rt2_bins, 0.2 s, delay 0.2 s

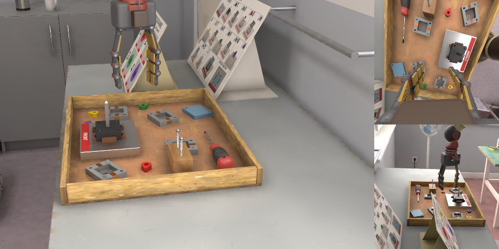R 555 255 142, -1 -1 -100, -92 -40 1, 70. Base. Camera 616 -842 494, 5 92 -40, 100 -5 0

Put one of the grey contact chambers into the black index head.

0 142 143 107 129 129 129 119 128 128 128
